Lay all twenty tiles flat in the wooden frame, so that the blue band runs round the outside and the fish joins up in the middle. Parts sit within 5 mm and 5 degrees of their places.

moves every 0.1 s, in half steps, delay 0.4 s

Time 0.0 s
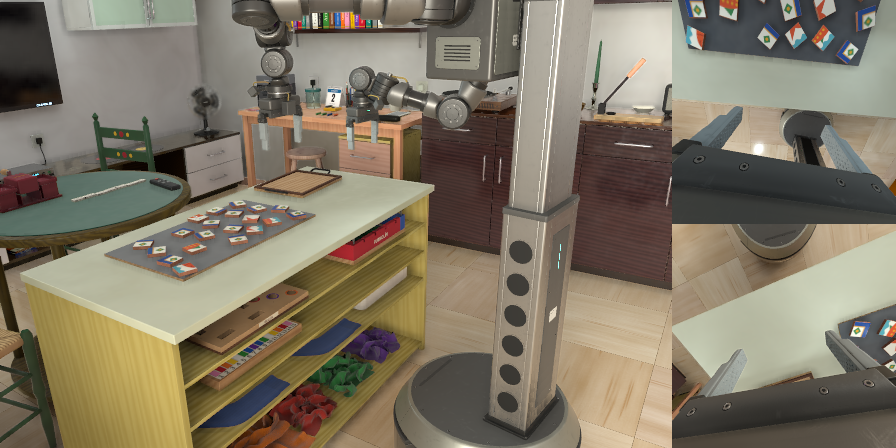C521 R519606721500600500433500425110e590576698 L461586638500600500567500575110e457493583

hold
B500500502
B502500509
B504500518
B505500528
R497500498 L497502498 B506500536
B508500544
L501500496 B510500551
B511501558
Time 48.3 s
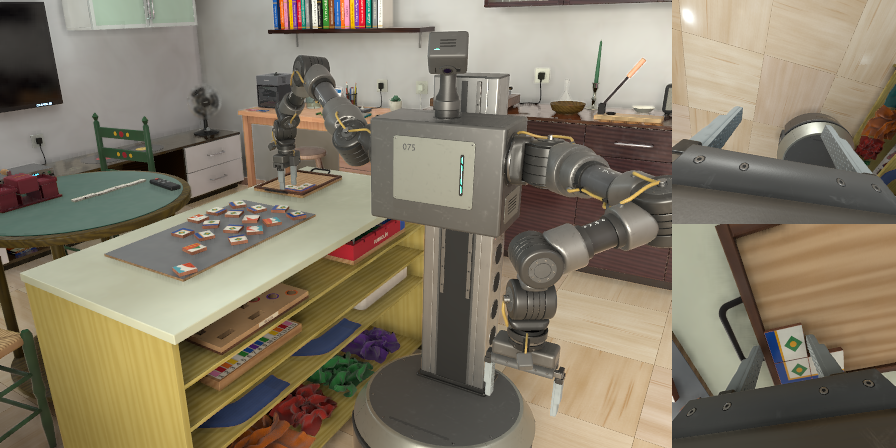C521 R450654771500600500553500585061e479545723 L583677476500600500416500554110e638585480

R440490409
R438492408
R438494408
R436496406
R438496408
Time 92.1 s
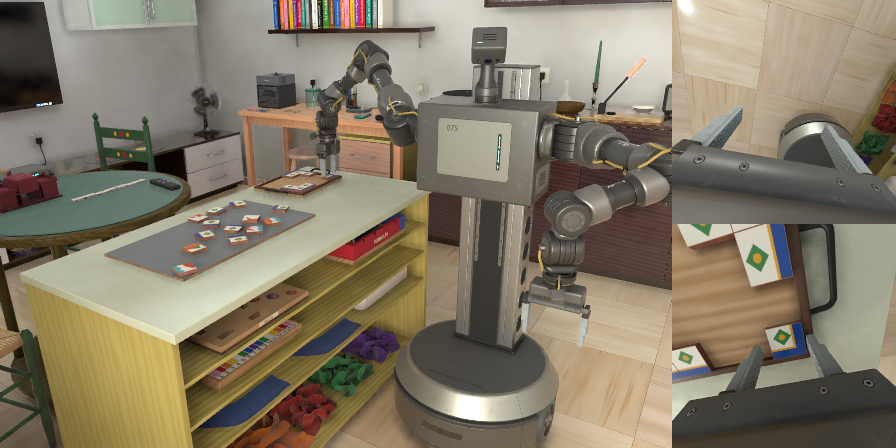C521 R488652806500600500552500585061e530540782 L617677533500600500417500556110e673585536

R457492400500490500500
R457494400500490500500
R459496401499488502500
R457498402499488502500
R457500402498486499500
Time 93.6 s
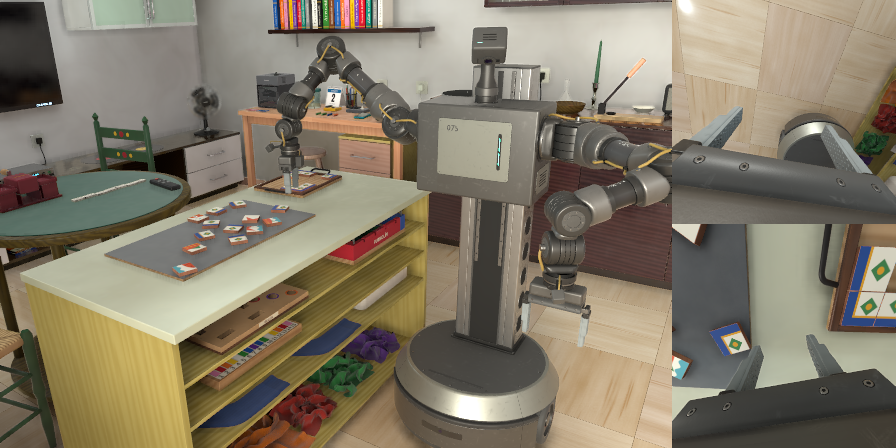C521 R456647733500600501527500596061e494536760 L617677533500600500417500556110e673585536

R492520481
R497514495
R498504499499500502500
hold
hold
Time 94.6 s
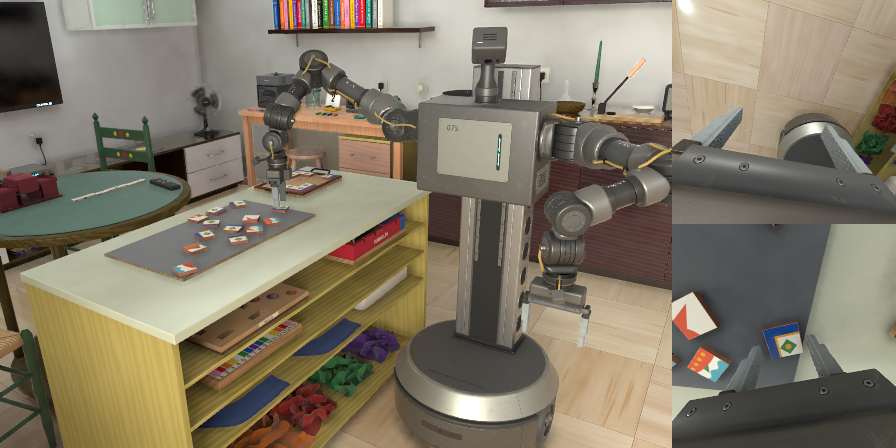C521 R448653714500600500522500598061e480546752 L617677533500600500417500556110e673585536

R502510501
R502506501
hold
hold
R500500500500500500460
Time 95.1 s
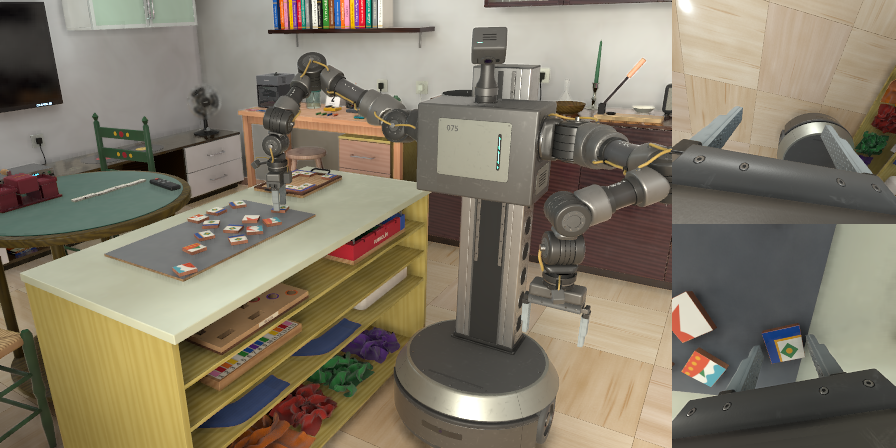C521 R448656714500600500521500598061e479548752 L617677533500600500417500556110e673585536

R500500500500500500460
R500500500500500500460
R500500500500500500490
R500500500500500500490
R500500500500500500490
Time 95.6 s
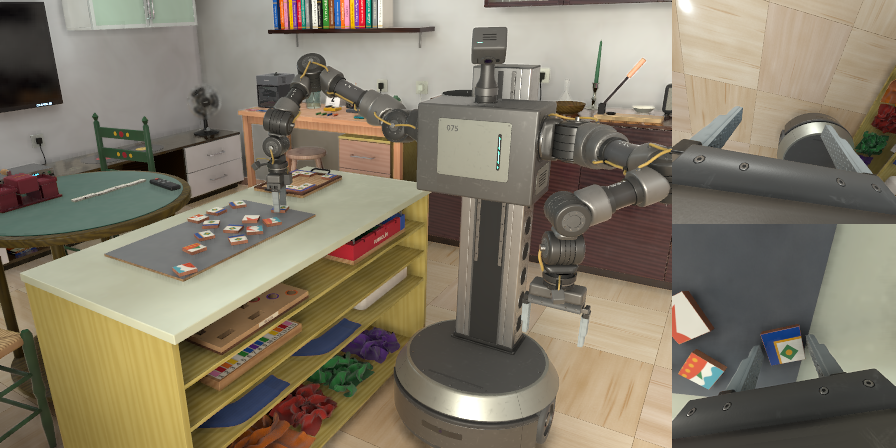C521 R448657714500600500521500598057e479549752 L617677533500600500417500556110e673585536

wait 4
R500486503
R498474509
R492464529500502500500
R486464553500504500500
R481468579500506500500
R476476598500508500500
R472484606500512500500
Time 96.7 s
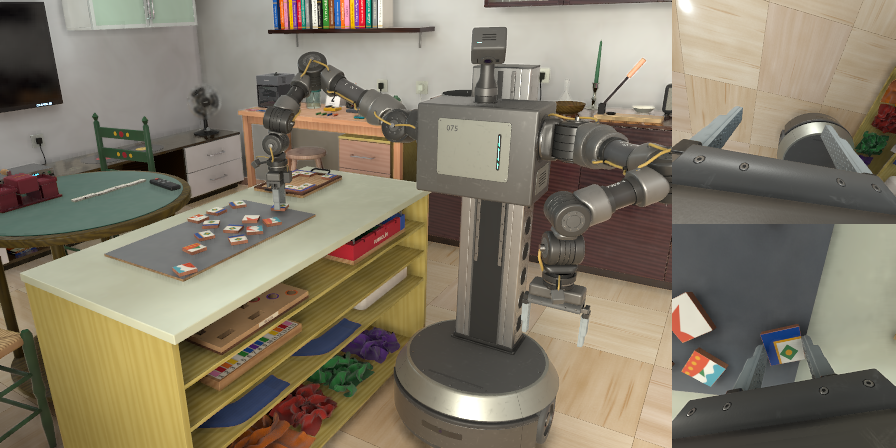C521 R448654715500600500521500598049e480547752 L617677533500600500417500556110e673585536

R472488610500514500500
R473494609502516501500
R473496611502518501500
R472498610502518501500
R472500610500518500500
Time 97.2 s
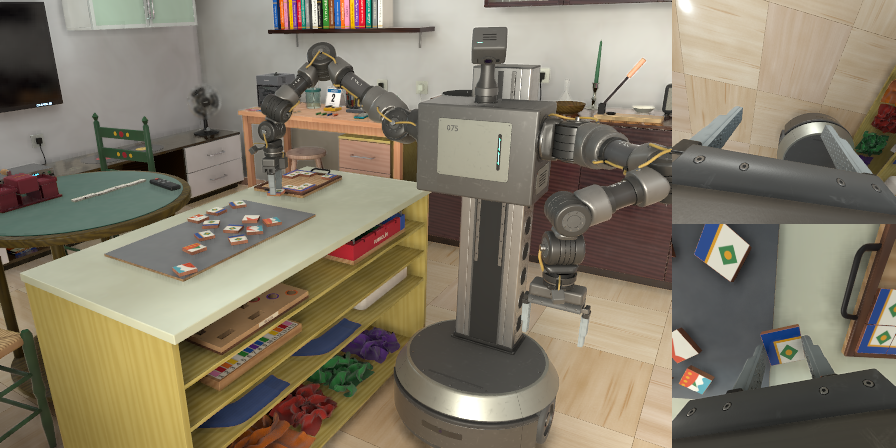C521 R442647736500600500527500596049e488540758 L617677533500600500417500556110e673585536

R472506606500518500500
R476510598502516501500
R479512585503512500500
R483516566502508501500
R489520543502506501500
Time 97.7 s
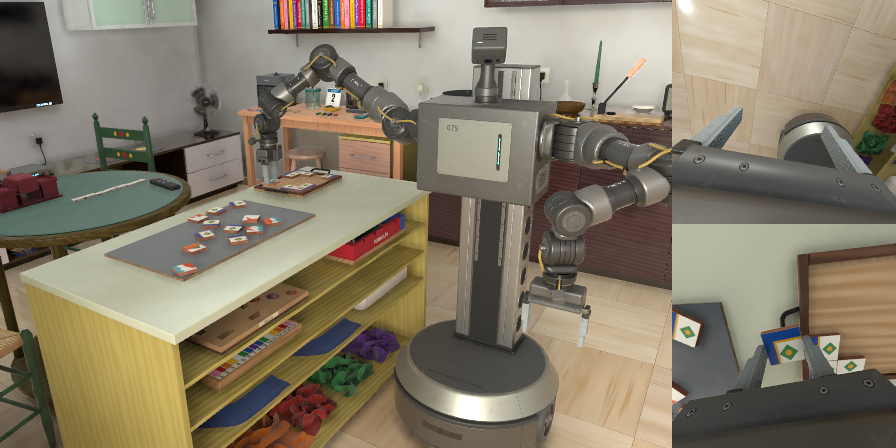C521 R435646764500600499542500591049e490543762 L617677533500600500417500556110e673585536

R495520522500504500500
hold
R499504502
hold
hold
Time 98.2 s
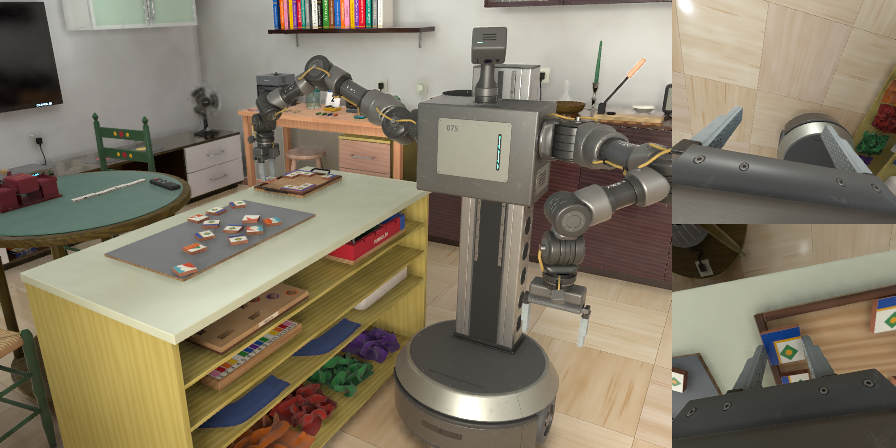C521 R430650784500600500551500586049e486551763 L617677533500600500417500556110e673585536

hold
R501502498
R501506498
R501510498
R500514500
R498512499
R496510499
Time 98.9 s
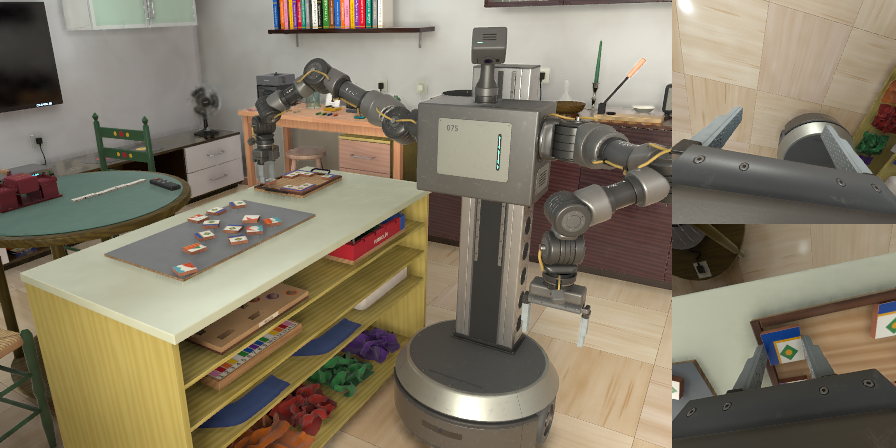C521 R430652785500600500551500586049e485553763 L617677533500600500417500556110e673585536

R496506499
R497504498
hold
hold
R498502499500500500512
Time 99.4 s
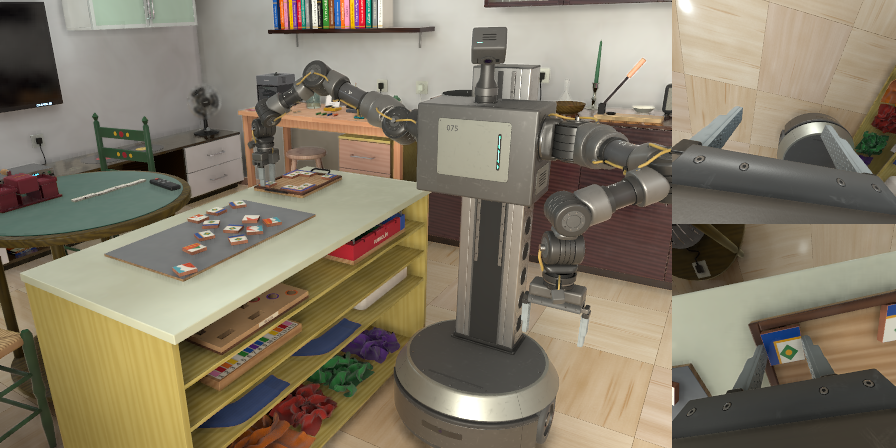C521 R429655785500600500551500586049e484555764 L617677533500600500417500556110e673585536

hold
hold
hold
hold
hold
R500488497
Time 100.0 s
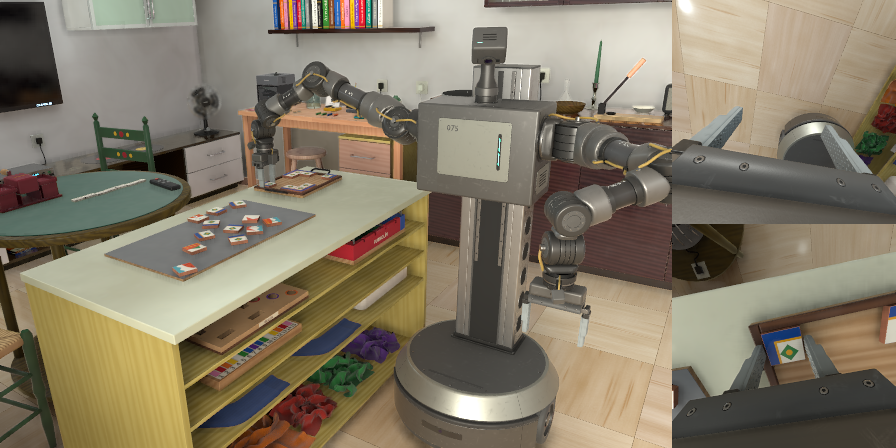C521 R429656785500600500552500586061e484556763 L617677533500600500417500556110e673585536

R497474490
R491464473500504500500
R483464451500508500500
R473472428500512500500
R467480410500518500500
R463486399500528500500
R462492396500534500500
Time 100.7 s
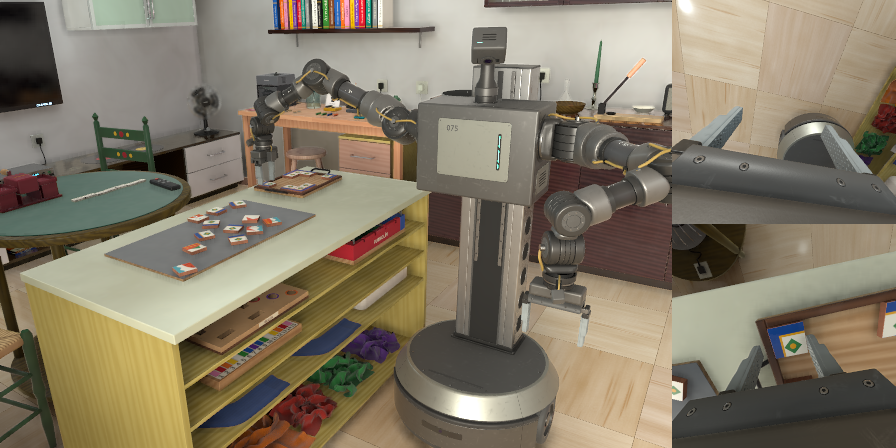C521 R428652782500600500553500585061e484553762 L617677533500600500417500556110e673585536

R462498396500536500500
R464502397498536499500
R464506400497536500500
R465510406499534502500
R471516421500528500500
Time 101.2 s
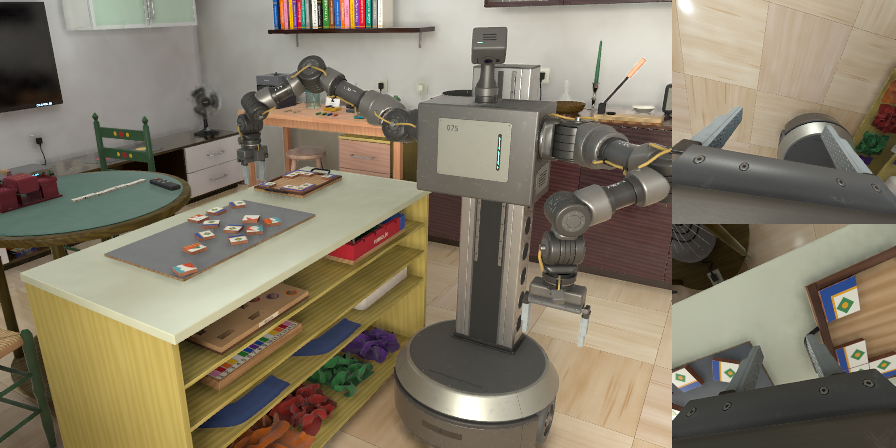C521 R419646759500600501568500573061e479551755 L617677533500600500417500556110e673585536

R479522440500524500500
R486524463499516502500
R492522481499510502500
hold
R500504500
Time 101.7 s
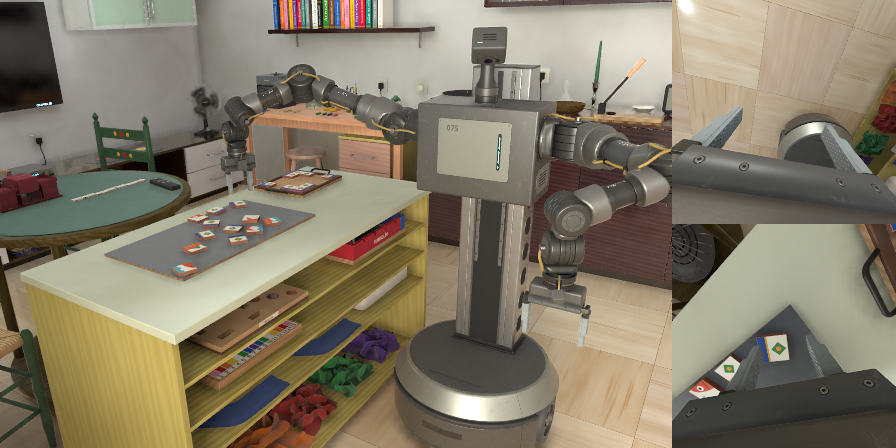C521 R411648735500600501587500549061e470557744 L617677533500600500417500556110e673585536

hold
hold
R500506500
R500514497
R500518497
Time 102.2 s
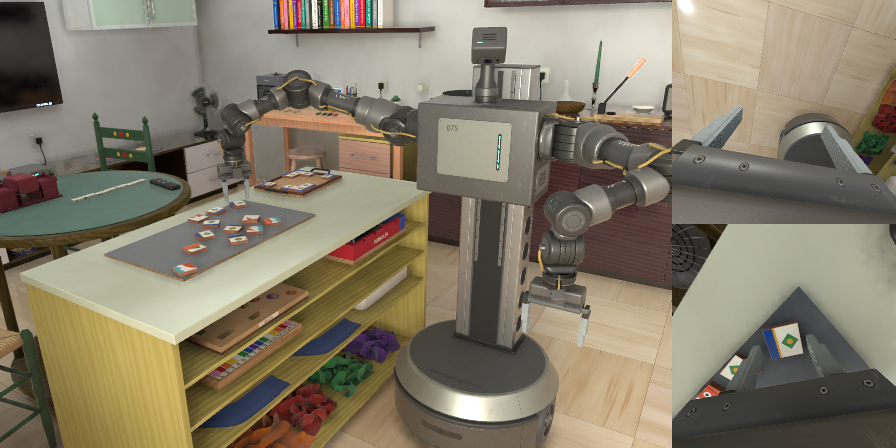C521 R409653730500600500591500541061e467561741 L617677533500600500417500556110e673585536

R500516500
R502510501
R502506501
R500502500
hold
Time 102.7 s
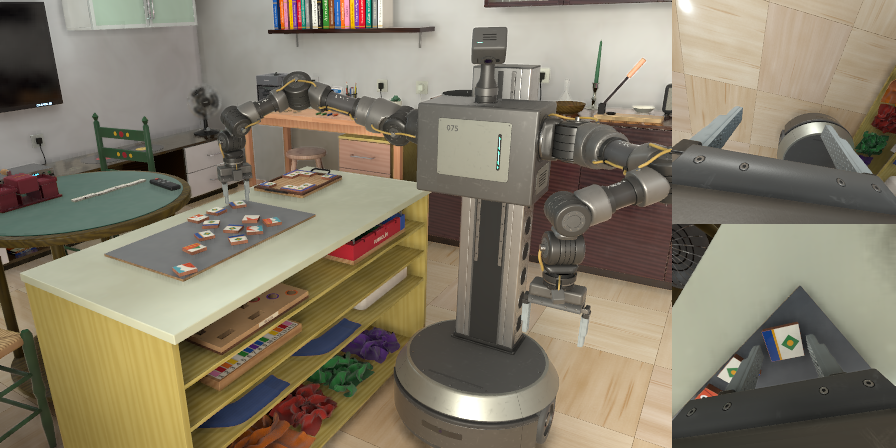C521 R409655729500600500591500541061e467562741 L617677533500600500417500556110e673585536

hold
R500500500500500500460
R500500500500500500460
R500500500500500500460
R500500500500500500460
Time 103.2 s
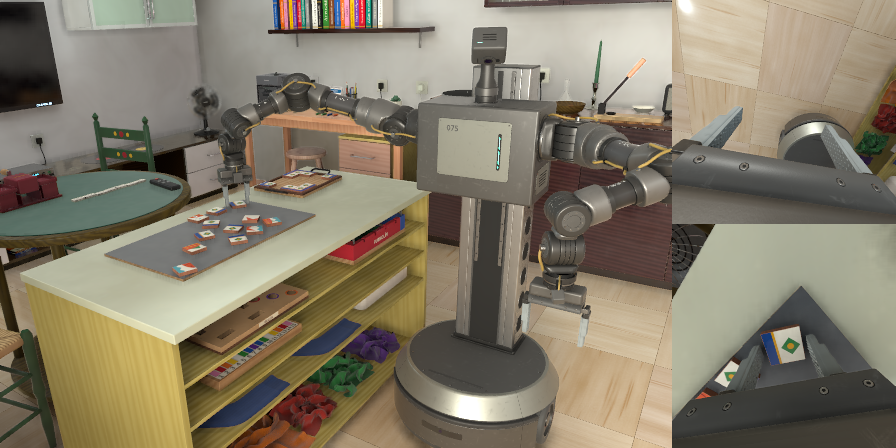C521 R409657729500600500591500541061e466563741 L617677533500600500417500556110e673585536

R500500500500500500490
R500500500500500500490
R500500500500500500490
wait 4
R503486502
R504474508500502500500
R512464527500508500500
R520464549500516500500
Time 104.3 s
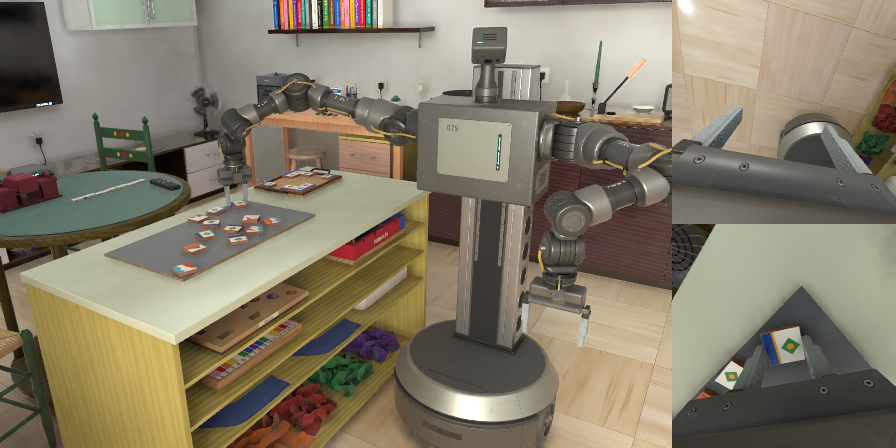C521 R409657729500600500591500541049e466563741 L617677533500600500417500556110e673585536

R531468573500526500500
R538476591500534500500
R543484600500538500500
R545488602501538498500
R545492604501538498500
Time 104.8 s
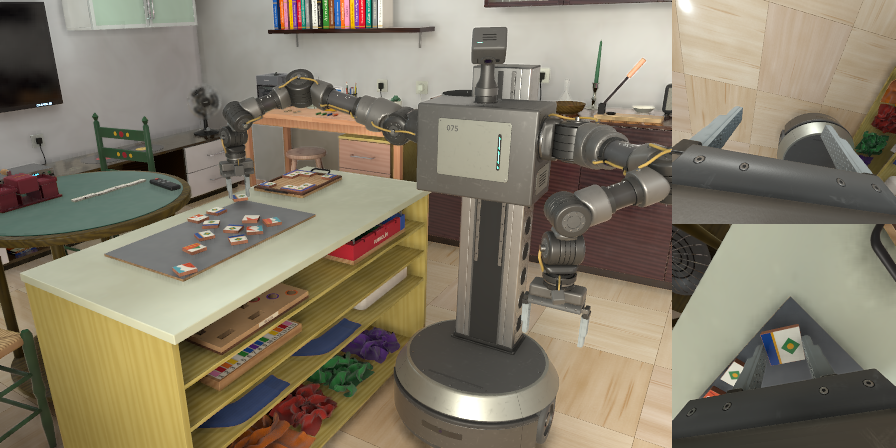C521 R411651735500600500593500536049e470560746 L617677533500600500417500556110e673585536

R543494603501538498500
R544498606500540500500
R543500603500538500500
R543504600500538500500
R539508592500538500500
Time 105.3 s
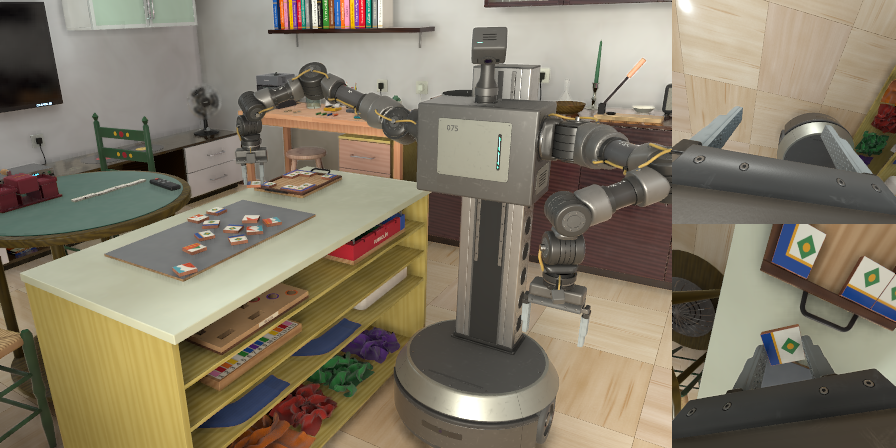C521 R421647760500600500600500504049e481556760 L617677533500600500417500556110e673585536

R532512579501538498500
R524514563501538498500
R516518538503530500500
R509520520502520501500
R504512508500510500500
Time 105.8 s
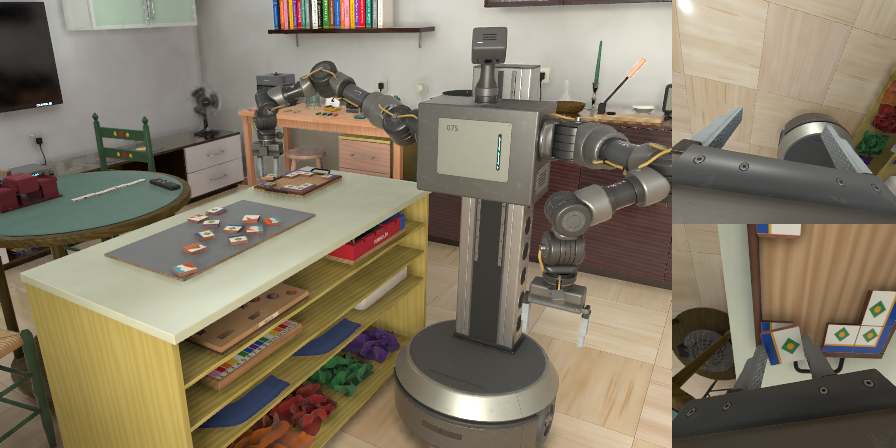C521 R432647786500600499595500469049e491557770 L617677533500600500417500556110e673585536

hold
hold
hold
R500502500
R500506500
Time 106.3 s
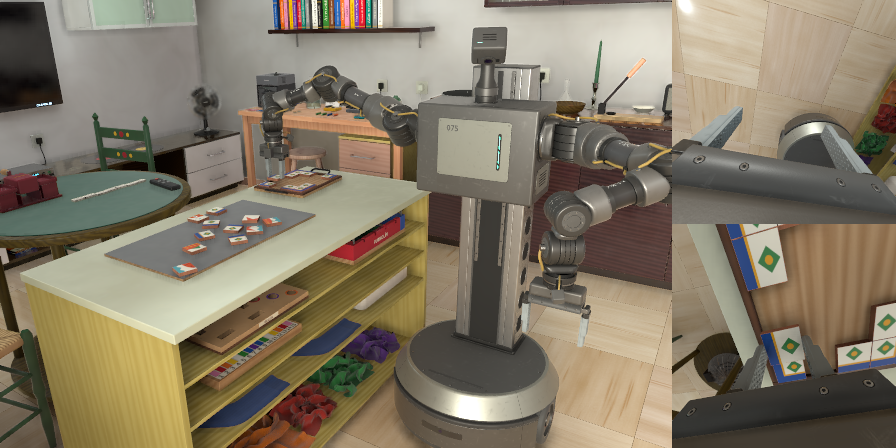C521 R436652796500600500585500448049e492561773 L617677533500600500417500556110e673585536

R500512500
R500514500
R497512498
R496510499
R497508498
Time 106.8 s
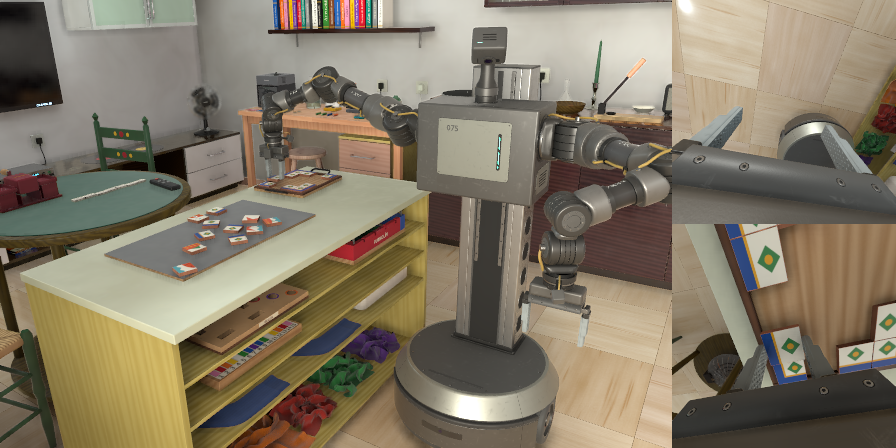C521 R436653796500600500585500448049e492561773 L617677533500600500417500556110e673585536

R498504499
hold
hold
R500500500500500500512
hold
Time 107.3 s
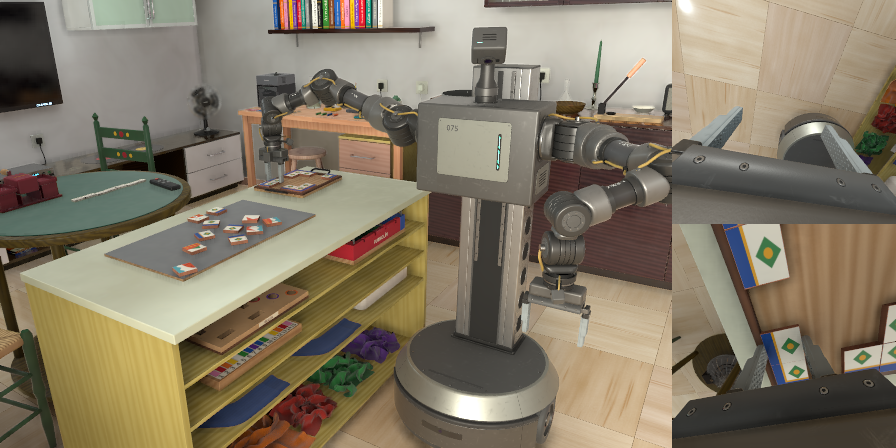C521 R435656796500600500585500448049e491564773 L617677533500600500417500556110e673585536

hold
hold
hold
hold
hold
R498488496
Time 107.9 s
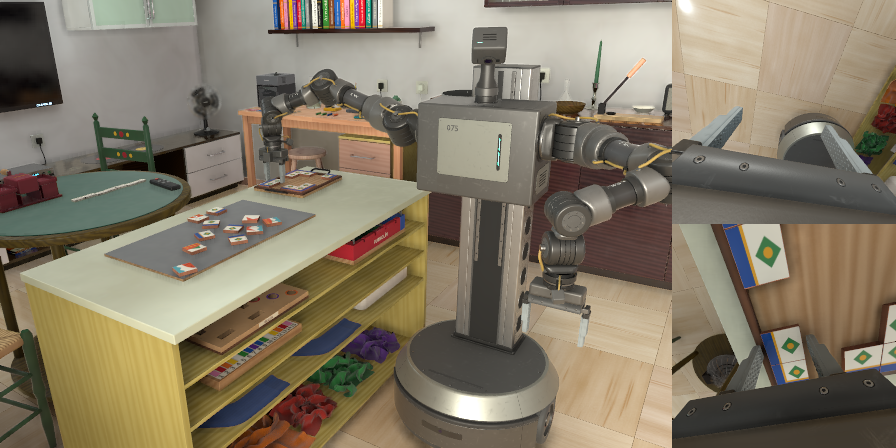C521 R435656796500600500585500448061e491564773 L617677533500600500417500556110e673585536

R495476491
R488470473
R477470451
R465476429
R456482414
R452486406
R452490403
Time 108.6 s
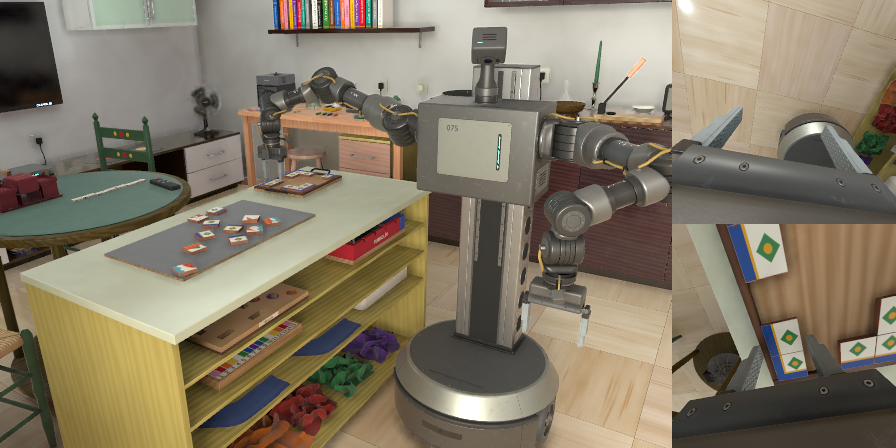C521 R434652793500600500585500448061e490561772 L617677533500600500417500556110e673585536

R452492403
R450494402500498500500e457500448
R450496402e456494440
R450500402e457498435
R452502406e457508435
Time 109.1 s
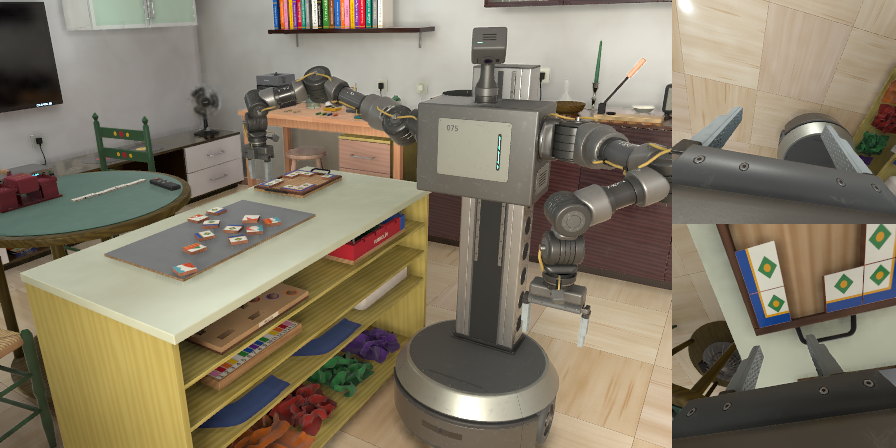C521 R423647771500600500585500448061e483560764 L617677533500600500417500556110e673585536

R455500411
R457502412499498502500
R456504414
R454506413
R455508411
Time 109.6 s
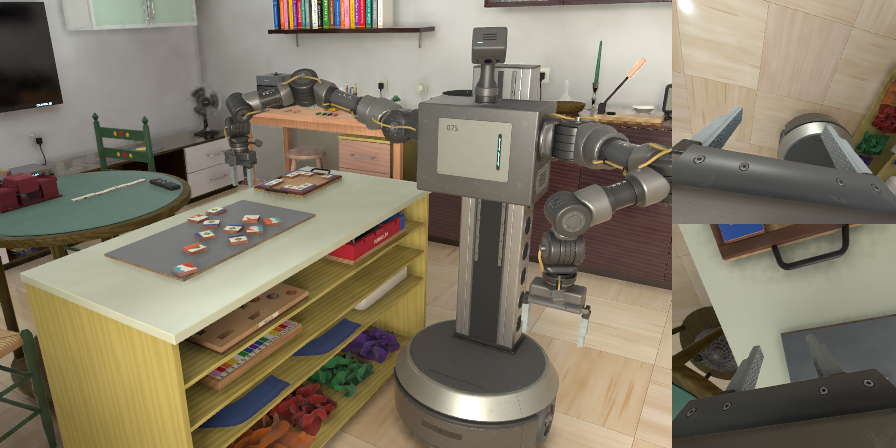C521 R411646746500600501586500448061e471561748 L617677533500600500417500556110e673585536

R461514418
R468518434
R476520453
R486520476
R493516489
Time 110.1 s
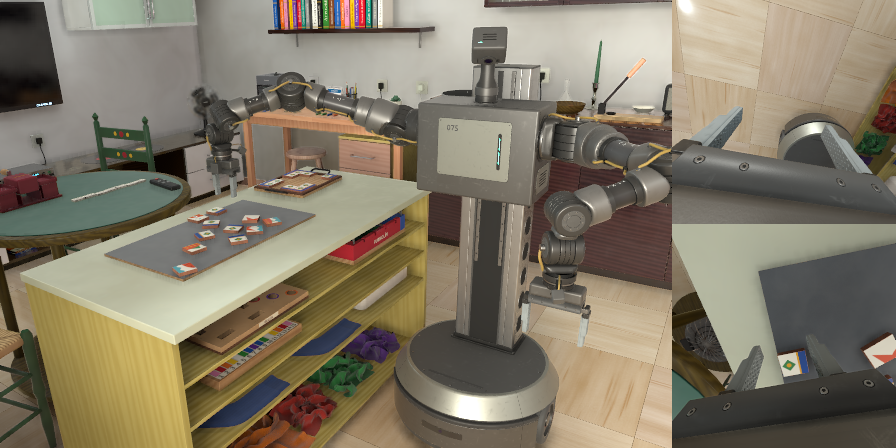C521 R399648723500600500586500449061e461562727 L617677533500600500417500556110e673584536

hold
hold
hold
hold
R500506500
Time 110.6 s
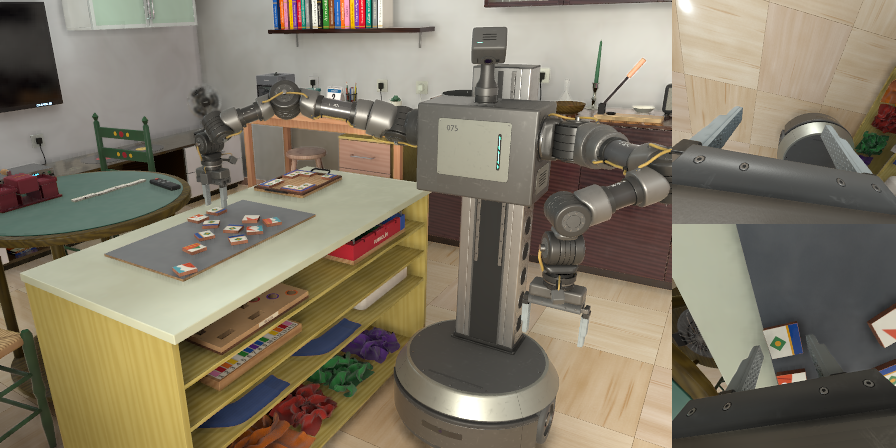C521 R394653712500600500586500449061e458566716 L617677533500600500417500556110e673584536

R500514500
R500516500
R502516501
R502510501
R500506500
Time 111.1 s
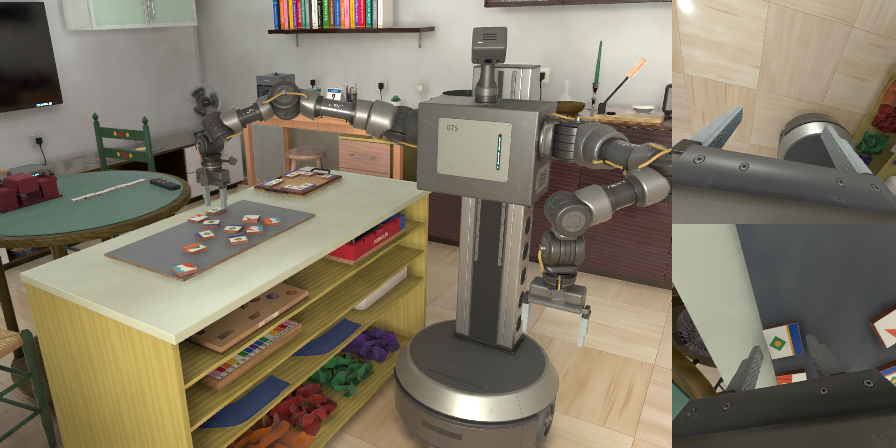C521 R394654712500600500586500449061e458566716 L617677533500600500417500556110e673584536

hold
hold
hold
R500500500500500500460
R500500500500500500460
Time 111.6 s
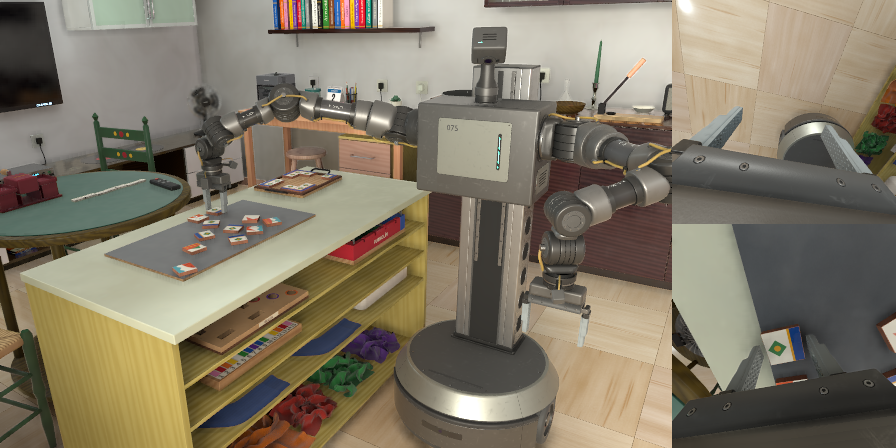C521 R394657712500600500586500449061e458568716 L617677533500600500417500556110e673584536

R500500500500500500460
R502500501500500500460
R502500501500500500490
R500500500500500500490
R500500500500500500490
hold
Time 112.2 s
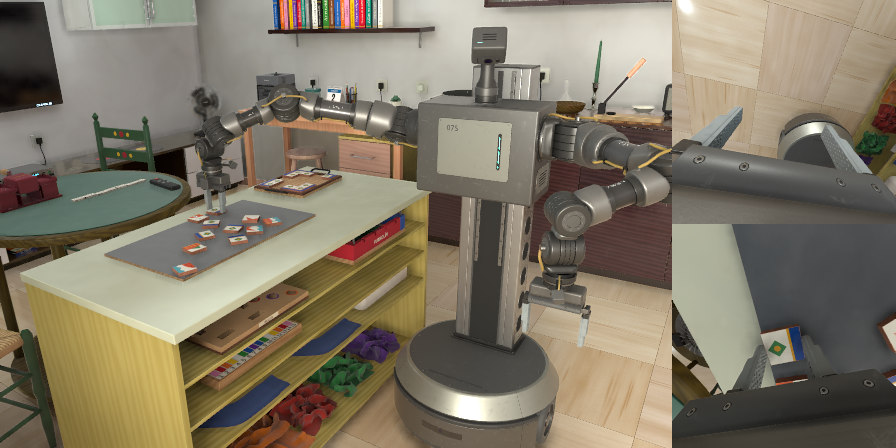C521 R394657712500600500586500449049e457568716 L617677533500600500417500556110e673584536

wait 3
R503488502
R509474507
R524466524
R542468541
R550476550
R553484552
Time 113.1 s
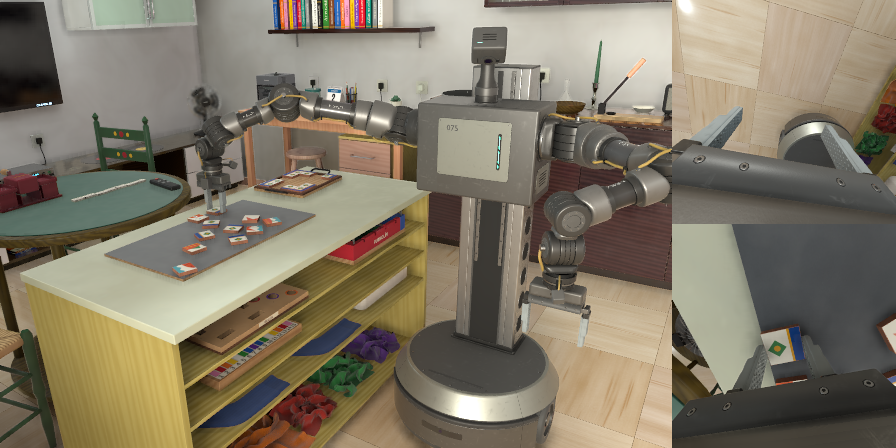C521 R394656712500600500586500449049e458568716 L617677533500600500417500556110e673584536

R553488549
R552490547
R551492548e535496569
R550494547e538478555
R556492555e547458553
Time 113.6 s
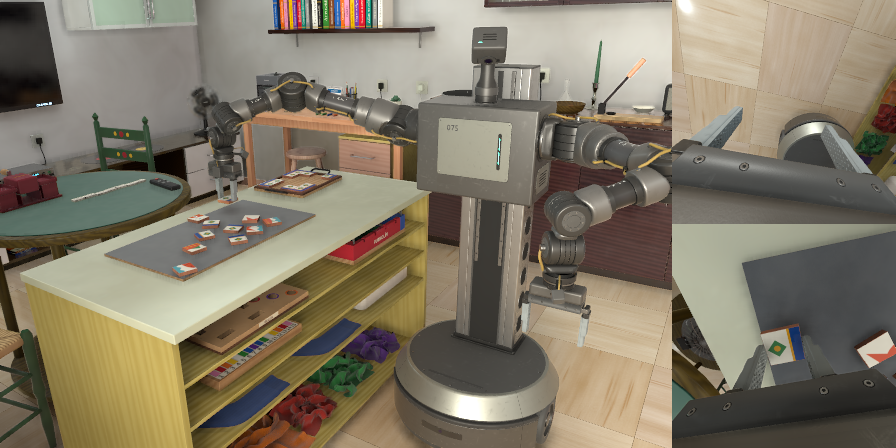C521 R404649722499600500586501449049e464562734 L617677533500600500417500556110e673584536

R569492567e560452560
R582492580
R585494583
R584496581
R584498581501502498500
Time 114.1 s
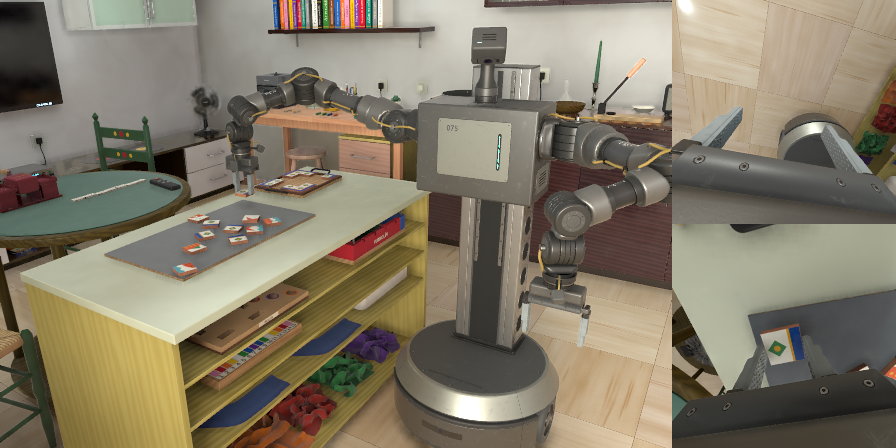C521 R417648735500600500586500449049e474558751 L617677533500600500417500556110e673585536

R582498580
R582498580
R582500580
R582500580
R580502579
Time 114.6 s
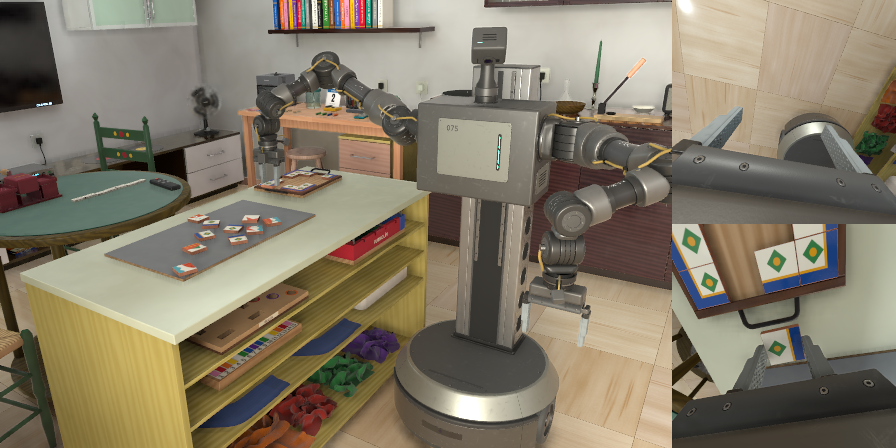C521 R438646755499600500586501449049e493548768 L617677533500600500417500556110e673585536

R580502579500502500500
R580504576
R577506574
R568510566
R555512553
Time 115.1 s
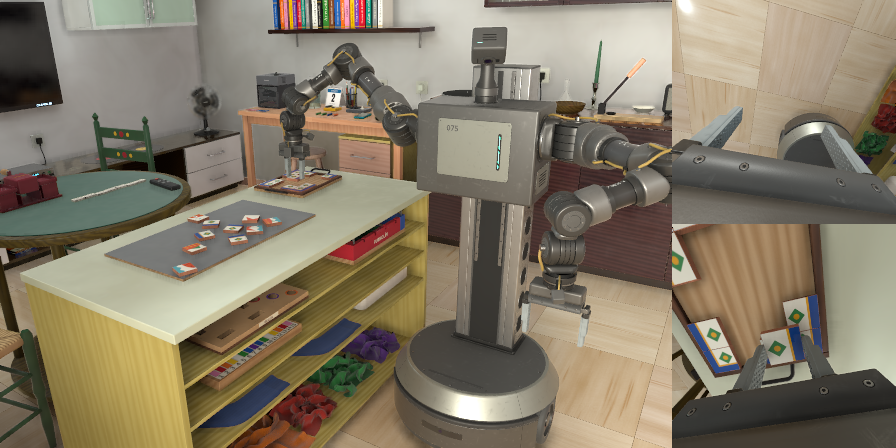C521 R459647776500600500586500449049e512542777 L617677533500600500417500556110e673585536

R539514538
R523516523
R511514511
hold
hold
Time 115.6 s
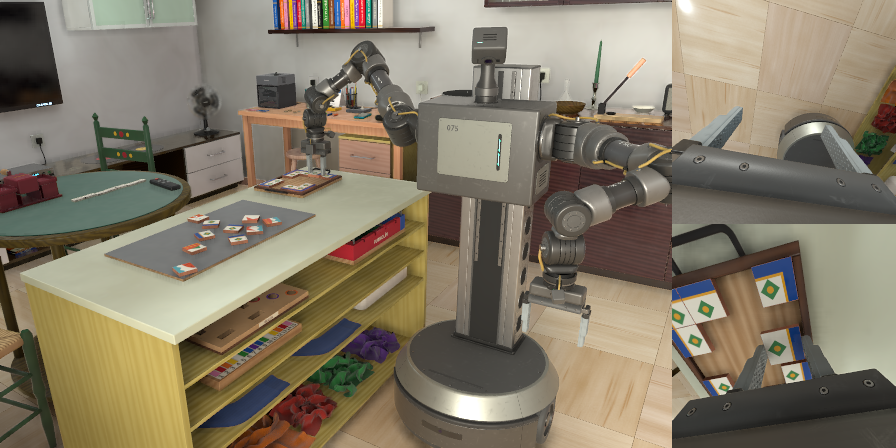C521 R478649794499600500585500448049e528541783 L617677533500600500417500556110e673585536

hold
R500502500
R500506500
R500512500
R500514500
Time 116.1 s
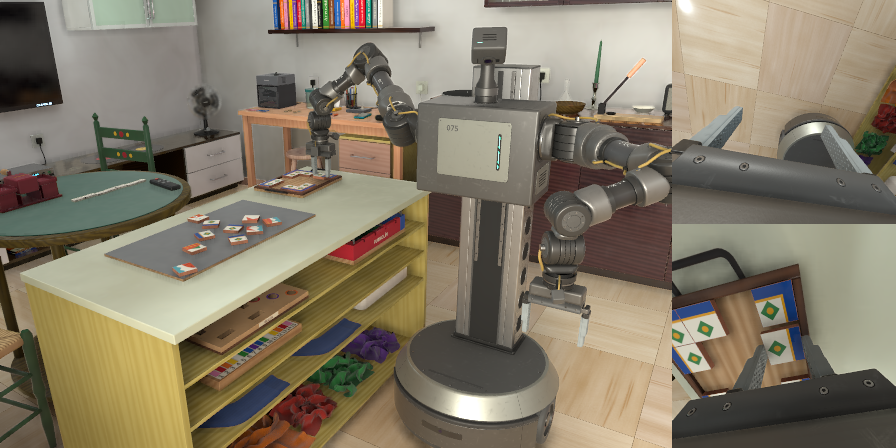C521 R481652797500600500585500448049e530543784 L617677533500600500417500556110e673585536

R502514501
R504510501
R504508501
R504504501
hold
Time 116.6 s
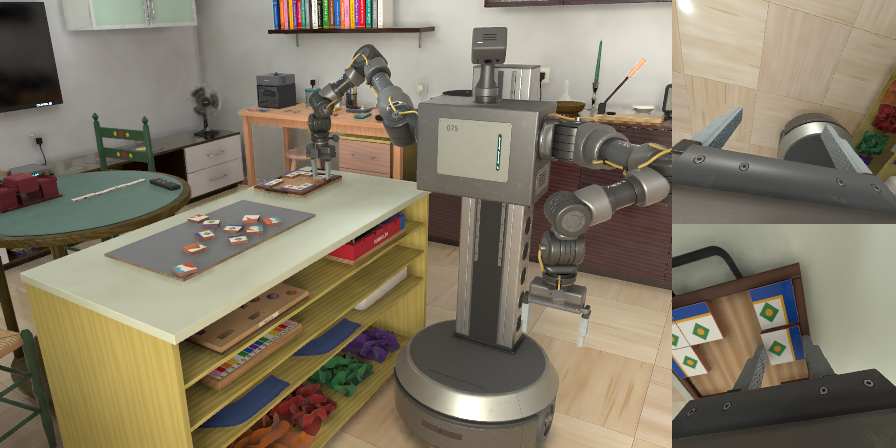C521 R481654798500600500585500448049e529544785 L617677533500600500417500556110e673585536

hold
R501500498500500500512
hold
hold
hold
hold
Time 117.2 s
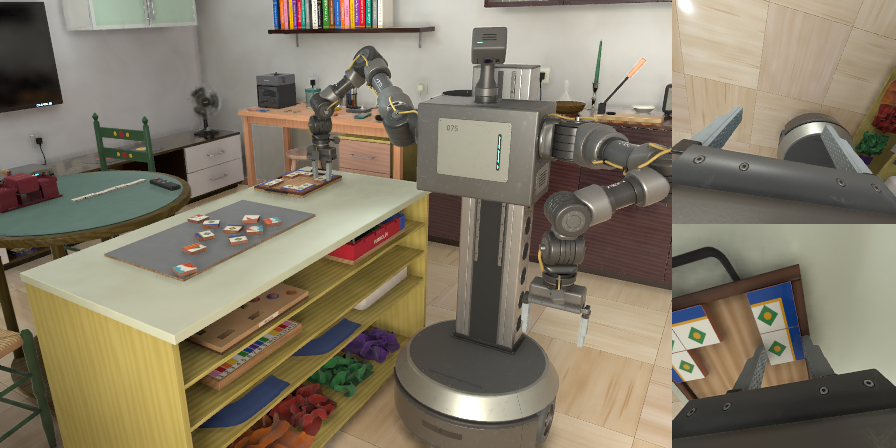C521 R482656798499600500585501448049e529546785 L617677533500600500417500556110e673585536

hold
R498488496
R494476488500498500500
R484472469501490498500
R471476446500478500500
R461480423498468499500
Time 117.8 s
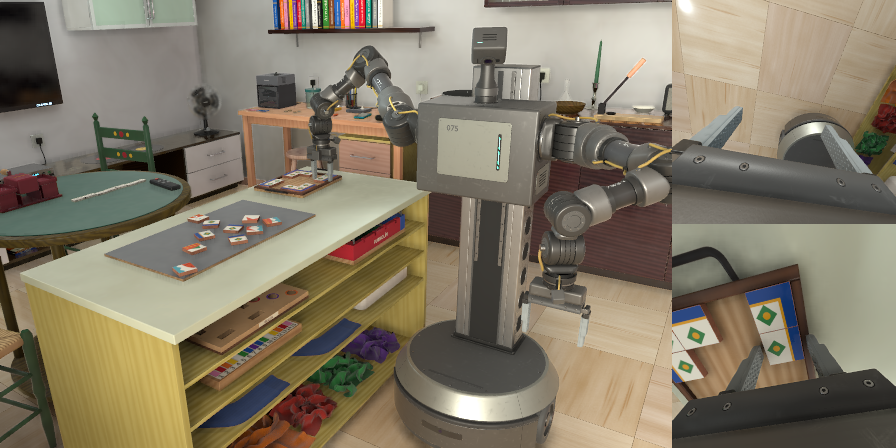C521 R482656798499600500585501448061e529546785 L617677533500600500417500556110e673585536

R454484410498464499500
R450486402500462500500
R449490401500460500500
R448492398500460500500
R449494401500460500500
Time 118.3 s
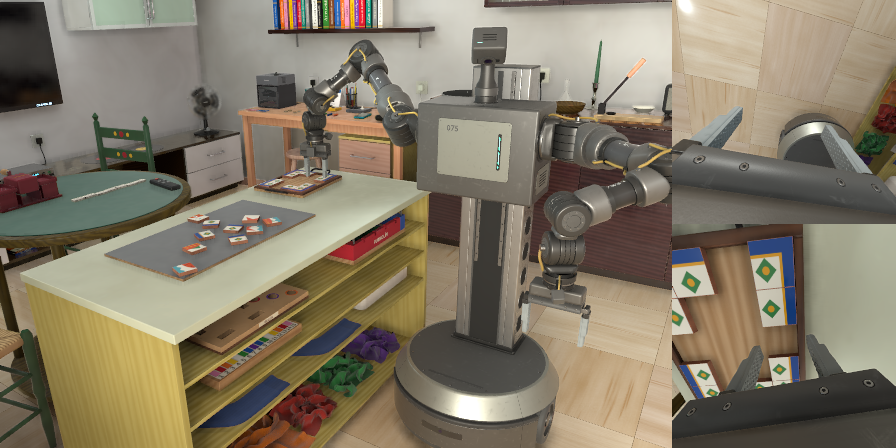C521 R475649785500600500593500463061e526540781 L617677533500600500417500556110e673585536

R449496401499460502500
R448496398497460500500
R449496401500462500500
R449498401500460500500
R449500401500460500500
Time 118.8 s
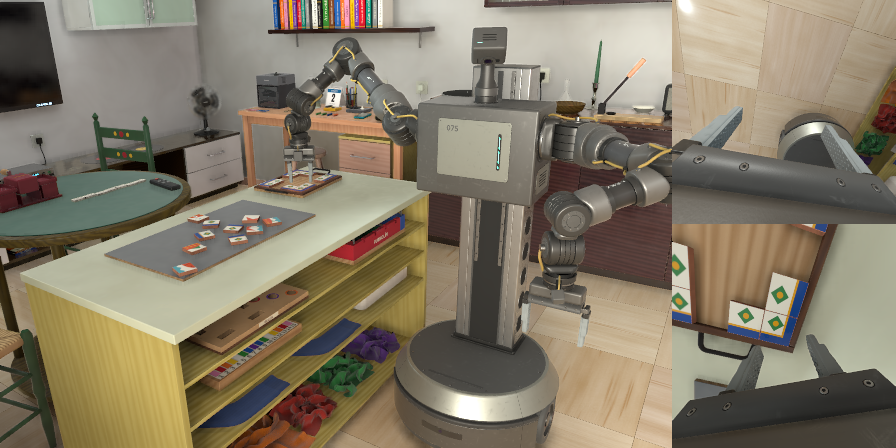C521 R462647759500600501600500498061e510538773 L617677533500600500417500556110e673585536

R450500399499460502500
R449500401499462502500
R448500398500462500500
R449500401500462500500
R447502399500460500500
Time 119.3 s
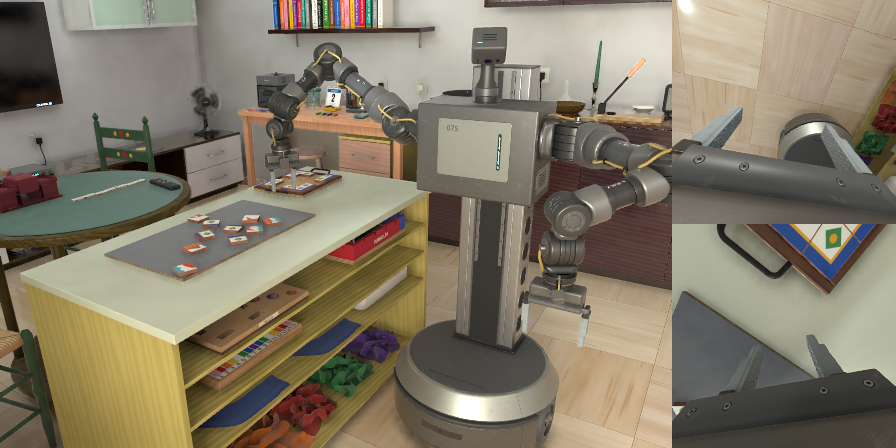C521 R448646732500600501594500534061e493541763 L617677533500600500417500556110e673585536

R447502399499460502500
R449502401499460502500
R449502401499462502500
R448504398497460500500
R451508400497460500500
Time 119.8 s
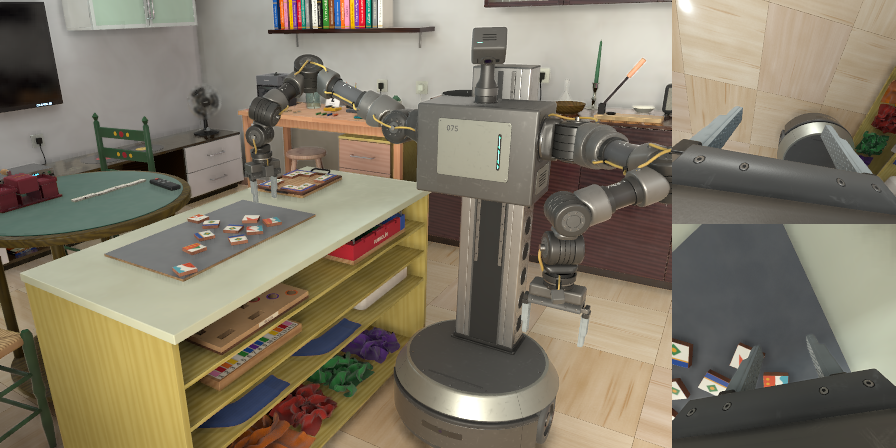C521 R435647706500600501576499565061e475549748 L617677533500600500417500556110e673585536

R453510404499460502500
R461512421499460502500
R468512437499460502500
R478514460499466502500
R487516477499474502500
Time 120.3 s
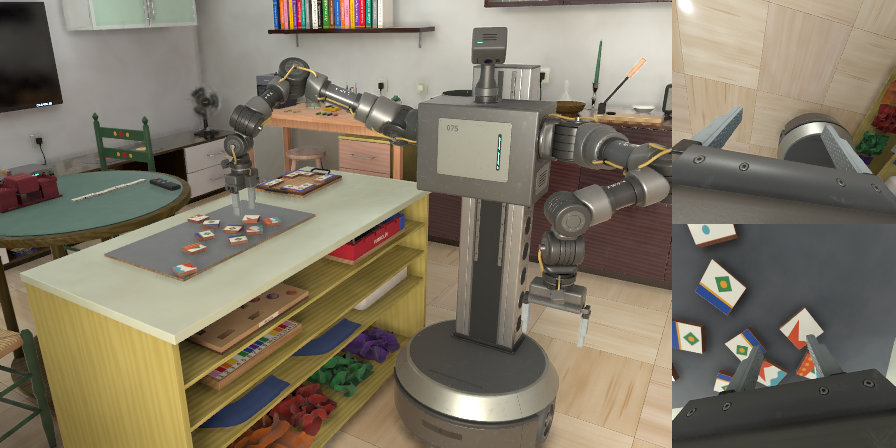C521 R422649681501600500549499587061e464549721 L617677533500600500417500556110e673585536

R495512491
R498504496500496500500
R500498500
hold
hold
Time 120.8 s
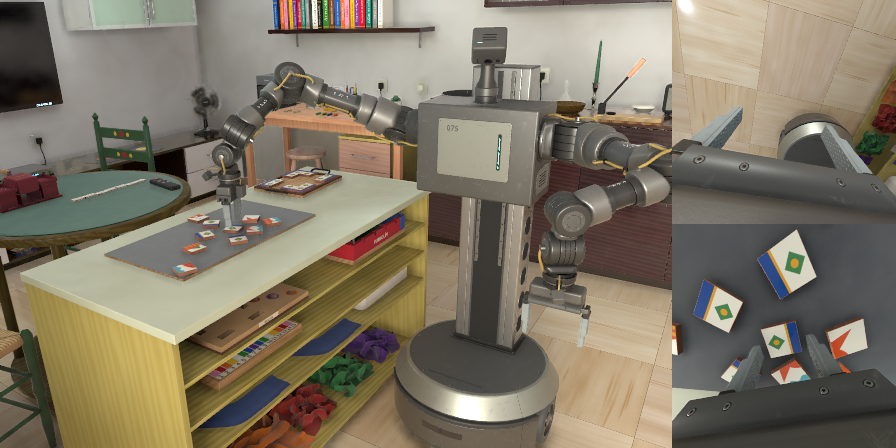C521 R416653669500600500522500598061e462551703 L617677533500600500417500556110e673585536

hold
R500508500
R497514500
R497516500
R500516500
R502512501
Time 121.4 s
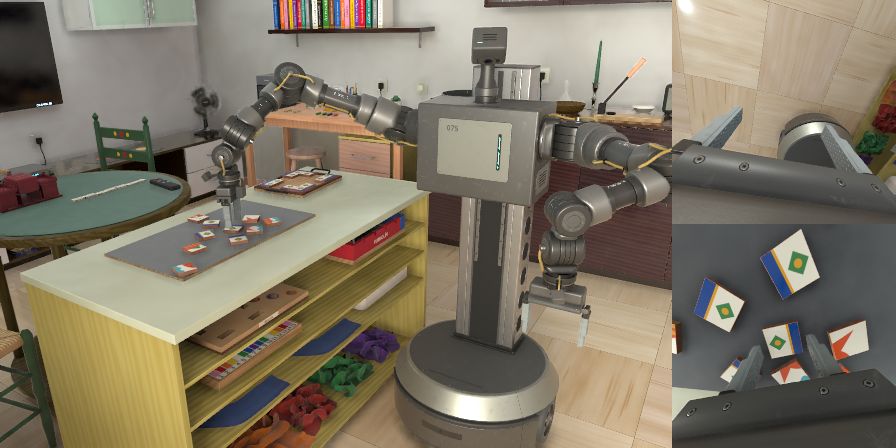C521 R416653669500600500521500598061e462551702 L617677533500600500417500556110e673585536

R500506500
hold
hold
R500500500500500500460
R500500500500500500460
